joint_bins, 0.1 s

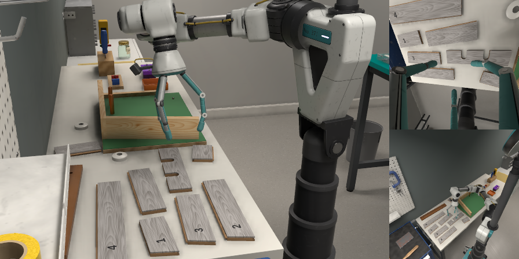R joints 77 44 -67 112 -85 93 20, 414 -55 142, -6 26 -96, -69 -71 -15, 96, tips 0 -55 199, 47 27 200, -47 27 200. Torso joints 416. Base. Camera 783 961 614, -35 -85 -40, -93 37 1

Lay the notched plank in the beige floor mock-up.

131 128 121 131 124 129 151 140 128 128 128 128 128 128 128 128 128 128 128 128 128
